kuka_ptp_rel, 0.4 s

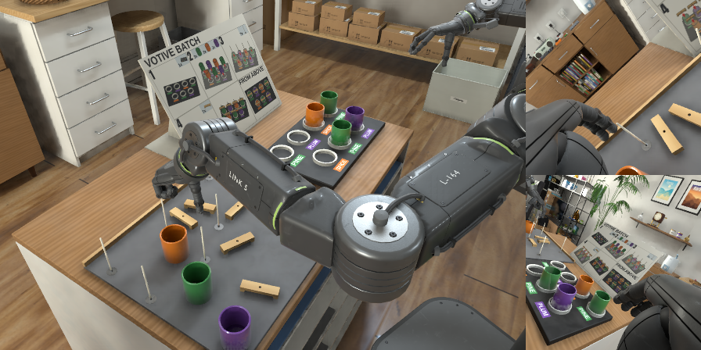R joints 82 71 -84 93 139 -52 -46, 519 -256 187, -3 44 -90, 59 73 34, 81, tips 13 -10 103, 18 89 104, 3 90 105, -11 90 102, -24 88 86. L joints 118 100 -117 97 72 -56 23, 439 579 133, 0 -1 -100, -94 -35 0, 70, tips 12 2 105, 20 -81 106, 5 -80 106, -8 -34 55, -18 -33 50. Torso joints 633. Base. Camera -129 807 662, 63 -46 -62, -59 -81 1

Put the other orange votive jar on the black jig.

L: PTP_REL {A1 -3.21, A2 -0.91, A3 -3.13, A4 -4.77, A5 2.79, A6 7.22, A7 -3.18}
L: GRIP(70.1)
